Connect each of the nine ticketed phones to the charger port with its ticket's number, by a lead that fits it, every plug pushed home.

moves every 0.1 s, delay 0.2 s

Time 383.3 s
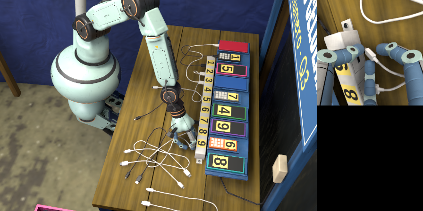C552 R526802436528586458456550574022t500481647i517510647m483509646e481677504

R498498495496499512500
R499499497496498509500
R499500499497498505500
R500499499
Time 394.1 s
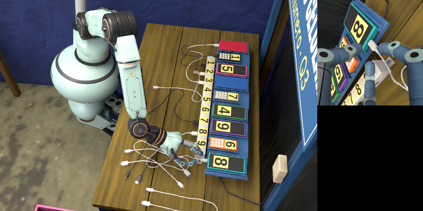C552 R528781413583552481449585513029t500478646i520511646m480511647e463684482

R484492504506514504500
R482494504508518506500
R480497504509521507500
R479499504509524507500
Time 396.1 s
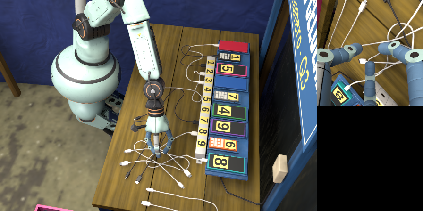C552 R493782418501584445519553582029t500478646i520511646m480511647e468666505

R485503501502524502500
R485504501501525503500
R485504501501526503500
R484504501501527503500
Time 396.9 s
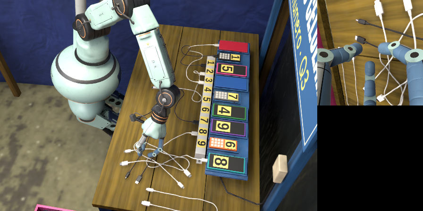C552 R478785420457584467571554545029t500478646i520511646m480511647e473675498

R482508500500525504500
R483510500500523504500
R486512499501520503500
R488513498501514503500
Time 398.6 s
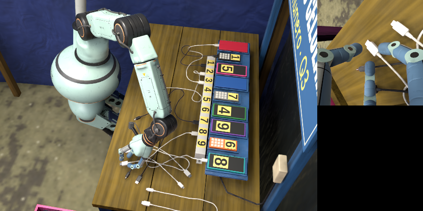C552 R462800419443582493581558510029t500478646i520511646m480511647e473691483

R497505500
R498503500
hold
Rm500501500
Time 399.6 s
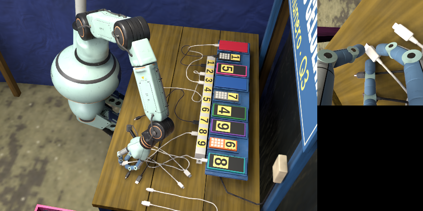C552 R461803419443582493581558510015t500486646i515508647m486508647e473693482

Rt500501498i493497495m507497495
Rt500502498
hold
hold
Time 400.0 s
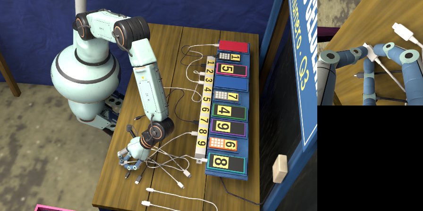C552 R461803419443582493581558510012t500488644i514506645m486505645e473693482

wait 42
R500501500
hold
hold
hold
hold
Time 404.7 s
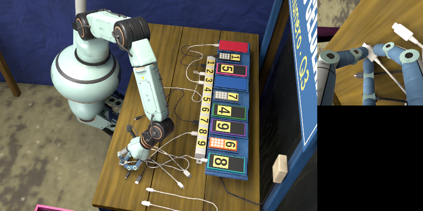C552 R461803419443582493581558510012t500488644i514506645m486505645e473693482

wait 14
R500494500500501500500t500501499i492498496m509498496
R500486500500503500500t500506497i486495493m514495492
R501482500500508500500t500508496i484493491m517493490
R502483500501514501500
R504481500501520501500t500503498i484495491
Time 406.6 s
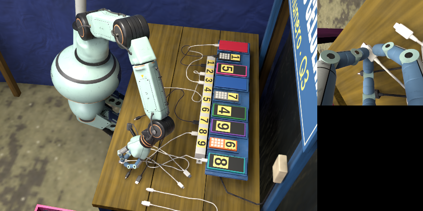C552 R461798419443582496582558505008t500492642i514503644m487503644e472691482

R506479500500524501500i483496491
R508480501500526501500
R511484503501527501500
R515490505501527501500m517496491
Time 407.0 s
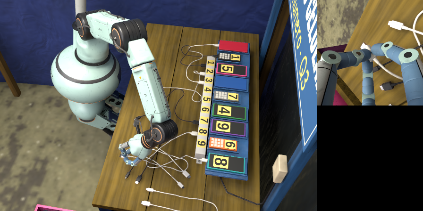C552 R463789419444581516578559477007t500493641i514503644m487502644e470695479

R517496506501527502500t500502499
R516501506501527501500
R515503505501527501500i483497491
R515503505502528501500
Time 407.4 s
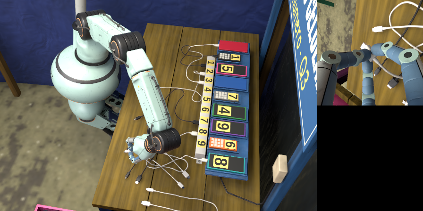C552 R471787423456580541559560446007t500493641i514503644m487502644e469705473

R516504506502528500500m517497491
R515504506501527500500i483497492
R514504506501527500500
R514504506501528500500
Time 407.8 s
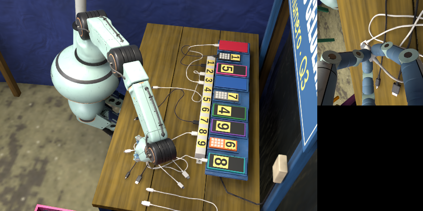C552 R478788425473579555535562430007t500493641i514503644m487502644e465714468

R514504506501528500500
R513504506501527500500
R513504506501528500500i483498491
R513503506501528499500
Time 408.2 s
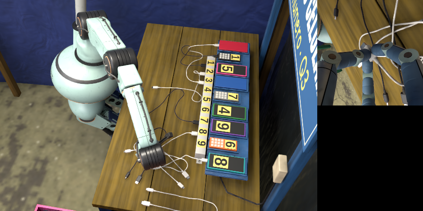C552 R485790428497578563504563422007t500493641i514503644m487502644e461713467

R514503507501528499500
R514504507501527499500m518497491
R514504507501527499500
R514503507501527499500
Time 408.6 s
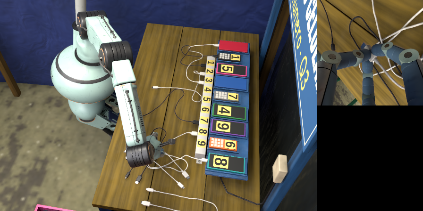C552 R493792431528576559469565430007t500493641i514503644m487503644e458704468

R514503507500527499500
R515503508500527499500
R515503508501527499500
R516504508501527499500i482498492
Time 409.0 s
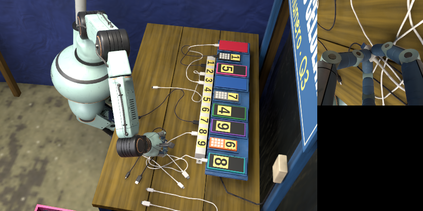C552 R499793434548575545447566446007t500493641i514503644m487503644e457693473

R517504509500527499500
R518504509500528500500t500502500m518498491
R519505509500527499500i482497491
R520506508500526499500
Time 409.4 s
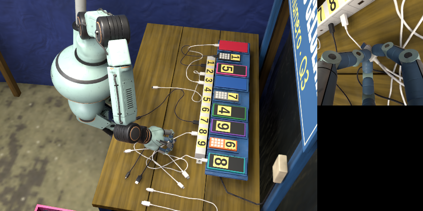C552 R508795437564574519430567476007t500493641i514504645m487503644e459684480

R521506507499526499500t500501499
R520507505499524499500
R519507503500520500500
R516507500500514500500
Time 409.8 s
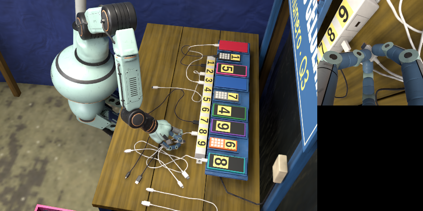C552 R517798439568573494427568503007t500493641i514504645m487503644e465679487

R514506499500508500500
R508504499m518498491
R503500500
hold
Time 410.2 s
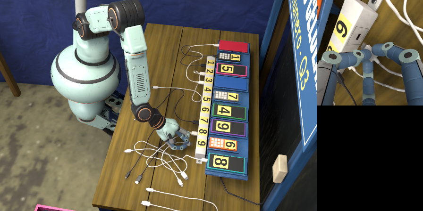C552 R522800438567573488428568511007t500493641i514504645m487503644e469680489

R500500500i481497490
hold
R504500498499500500500
R507500498m519498491
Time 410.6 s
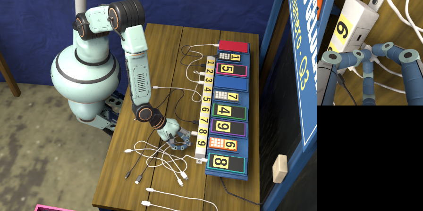C552 R522800438567573488428568511007t500493641i514504645m487503644e469680489

R507501498i481498490
R506501498
R505501498m519497490
R504500499
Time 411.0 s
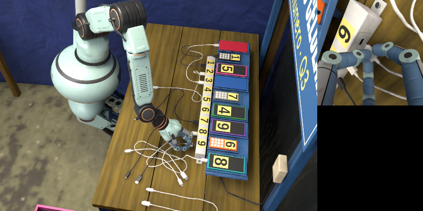C552 R525801437567573487428568510007t500493641i514504644m487504644e470681489

R503500500
R503500500t500500501
hold
hold
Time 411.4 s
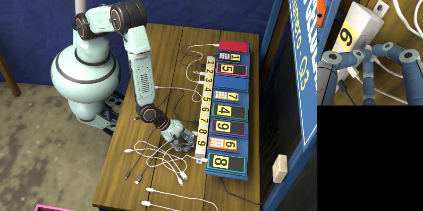C552 R526800437567573487428568510007t500494641i514505644m487504644e471681489

hold
R503501499t500503498i477495487m523495487
R504501499i476494486m524494486
R505501500t500503498
R506501500m524494485
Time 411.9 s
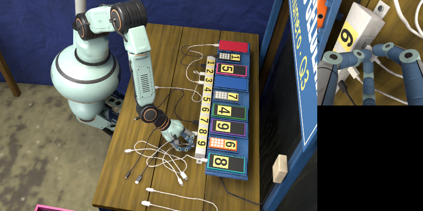C552 R526800437567573487428568510006t500494641i514505644m487504644e471682489

R507501499
R508501499t500502499
R509501499m523494486
R510501499t500501500
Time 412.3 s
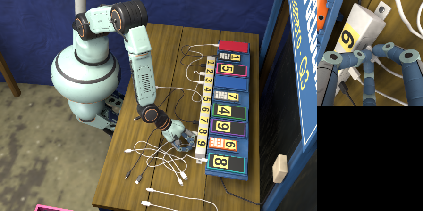C552 R527800437567573487428568510006t500495640i514505644m487505644e471682490

hold
Rm523493486
hold
hold
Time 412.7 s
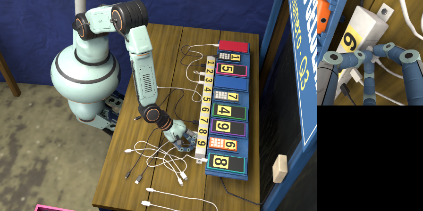C552 R528800436567573487427568510006t500496640i514506644m487505644e472682490

R503501500i487496494m512496494
R500500501i499500500m501500500
R499500501t500499500i501501500m499501500
hold
R498498501t500498500
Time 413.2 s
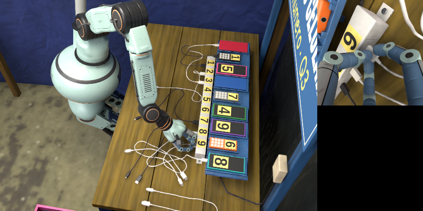C552 R528800437567573487428568510009t500495641i516506645m486506645e472681490

R496495501t500499500
R493491501500498500500t500496500i502502499m497502500
R491488501500496500500i502503499
R490488500500491500500t500494501i502502500
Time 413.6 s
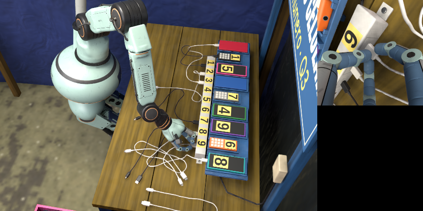C552 R526798437567573488428568509011t500493641i516507645m485506644e470680490

R489490500500485500500t500491503i501502501m498503501
R487491499501479500500t500490505i501502502m498503502
R486491499501475501500t500491505m498503502
R484493498500473501500m498502501
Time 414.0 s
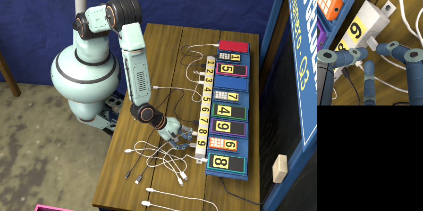C552 R521793438568573502427568494022t500484643i519510645m482509645e466679488

R484495497500472500500t500497501i501501500
R485497497500472500500t500498500
R486498497500473501500
R487499498500473501500
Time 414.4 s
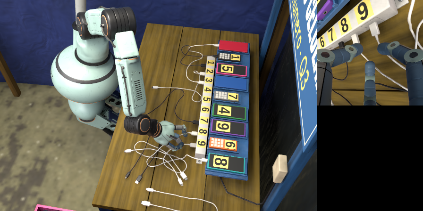C552 R513791437559574532437567461029t500478646i520511646m481511646e462685481

R487499498500473501500
R487499498500473501500
R488499498500472500500
R489499498500473500500
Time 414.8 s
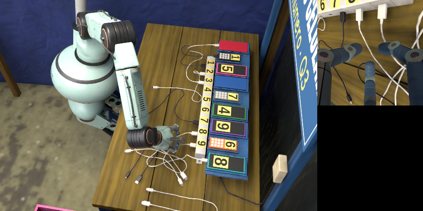C552 R507790437540575552457566438029t500477646i520511646m480511646e462694475

R489499498500473501500
R490499499500473501500
R490499499500473500500
R489499499499473500500
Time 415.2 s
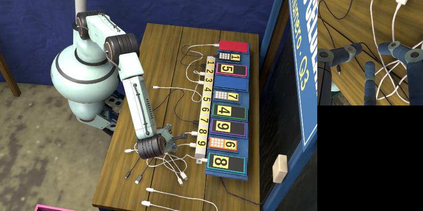C552 R502790437518576563481565427029t500477646i520511646m480511646e465704471

R489499500499473500500
R490499500500473500500
R490499500500472500500
R489499500499473500500
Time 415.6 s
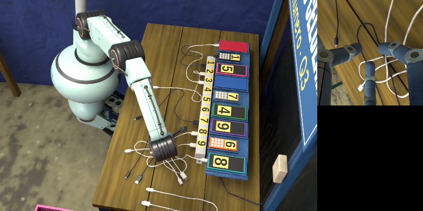C552 R496789437492576564512565425029t500477646i520511646m480511646e469711471

R488499500499473500500
R488499500499473500500
R489499500499472500500
R488498501499472500500
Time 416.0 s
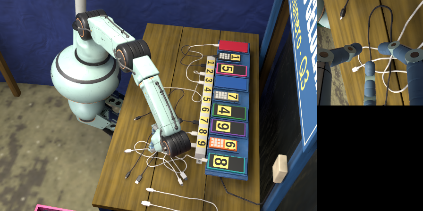C552 R490789436464577552545563437029t500477646i520511646m480511646e474710474

R488498501499473500500
R486498501499473500500
R486499501499473500500
R485499500499473500500
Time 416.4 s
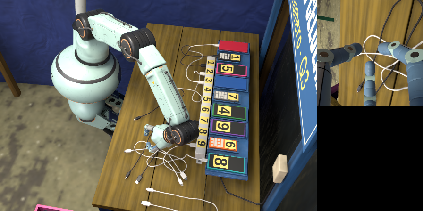C552 R484788436448578536565563457029t500477646i520511646m480511646e478701481

R485500500500473500500
R484501501500472499500
R484503501499473499500
R485505500499477499500
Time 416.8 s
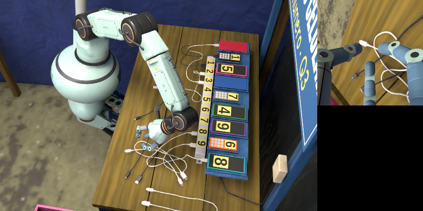C552 R477788436439578511577562487029t500477646i520511646m480511646e479689489

R487508500500480500500
R489510499500486500500
R491510499500492500500
R494507500500496500500
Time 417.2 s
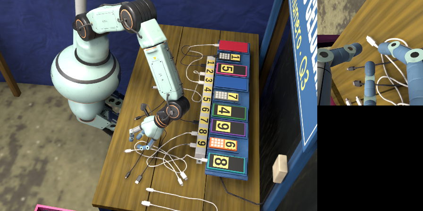C552 R471792435439579493578562510029t500477646i520511646m480511646e478683494

hold
R500500500
hold
R499501500
R496506498499502500500t500503499i496498499m504498498
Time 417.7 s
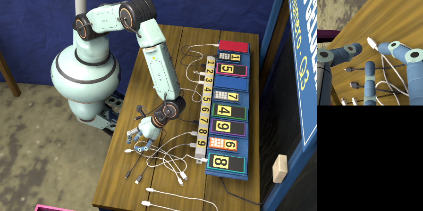C552 R470793435439579490578562513029t500477646i520511646m480511646e478683494

R493512497499503501500t500502500i498499500m502499500
R492516496500503502500t500502499i497499499m504498499
R493515496500503502500t500505498i494497497m507496497
R493513498t500501500i499500500m501500500
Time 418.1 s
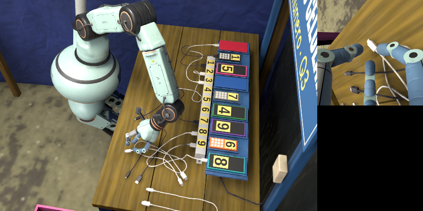C552 R467798434438578492577563510024t500479646i518510646m483510646e478686491

R493511499500501500500t500503500i496498499m503498499
R495508500t500496502i504502502m496502502
R496506500t500498501i503501502m496502502
R498503500
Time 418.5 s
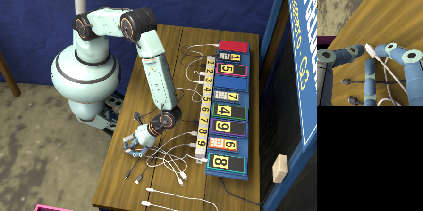C552 R464803433437577494577563508020t500481646i516509645m485509645e478690489

hold
Ri502502501
Rm497503501
Rt500504500i498500501m502500501
R499502500
Rt500504500i497499501m503499501
R499503500t500504501i496499501m503499501
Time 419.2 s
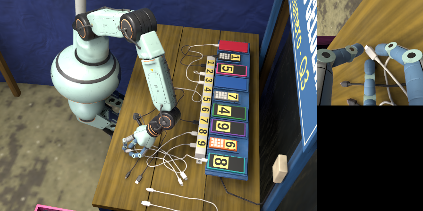C552 R464803433437577493577563508020t500482646i516508646m485508646e478690488

Rt500504501i496499501m504499501
Rt500505500i500502501m499502501
Rt500502499i497501499m502501499
R499503500t500504497i493499496m506499496
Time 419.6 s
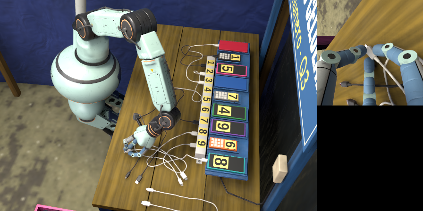C552 R464804433437577493577563508011t500487647i513505647m487505647e478690488

Rt500504497i491497496m509497496
hold
hold
Rm508499497
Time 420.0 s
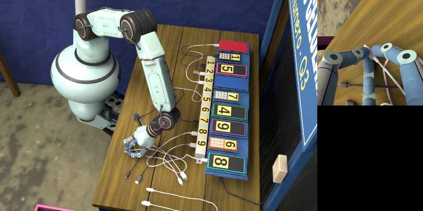C552 R464804433437577493577563508006t500491644i512503645m488504645e479690488

hold
R500499500t500501499i491499496m509499496
R500493500500501500500t500502499i490498496m510498496
R500485500500503500500t500502499i490498495m510498495
R501481500500509500500
R503479500500515500500
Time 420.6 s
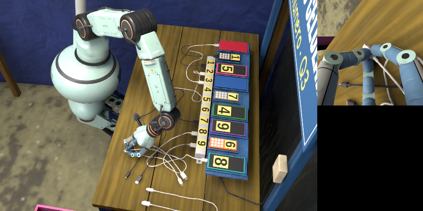C552 R464802433437577494577563507005t500493643i512503645m488503645e478689489

R506476500500520501500
R508475501500524501500
R512479503501527501500
R516484504501527501500
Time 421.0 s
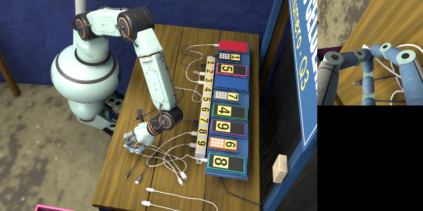C552 R466792434437577510576564488004t500493643i512503645m488503645e475689487

R519490506501527501500
R520494507501528501500
R519497506501527501500
R519500506501527500500
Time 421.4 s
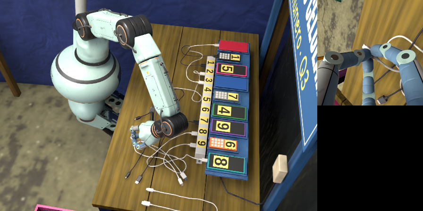C552 R473786437445576535565565460004t500493643i512503645m488503645e474695481

R519501507501528500500
R518500507501528500500
R517500507501527500500
R517501507501527500500
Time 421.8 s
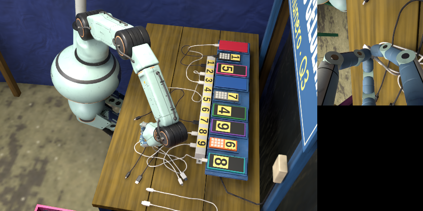C552 R483785441467575557539566436004t500493643i512503645m488503645e472701476

R517500507501528500500
R517500507501528500500
R517500506500527499500
R516500507500527499500
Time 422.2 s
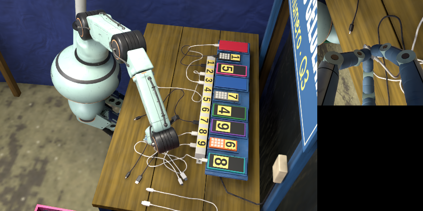C552 R492785444493574566509567426004t500493643i512503645m488503645e468700475

R516499508501528500500
R516500508501528500500
R517500508500527499500
R517500508500527499500
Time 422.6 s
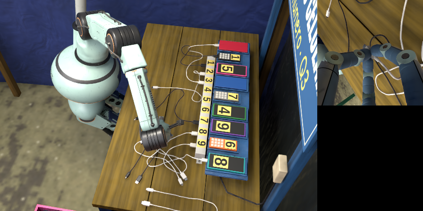C552 R499785447517574565483567428004t500493643i512503645m488503645e465693477

R517500508500527499500
R518500509500527499500
R518499510500527499500
R519499509500527500500
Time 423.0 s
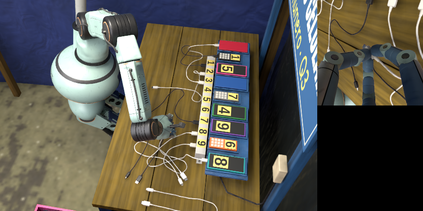C552 R508786450543573553456568441004t500493643i512503645m488503645e463684482

R519500509500527500500
R521501509500527499500
R522501508500527499500
R524501506500528499500
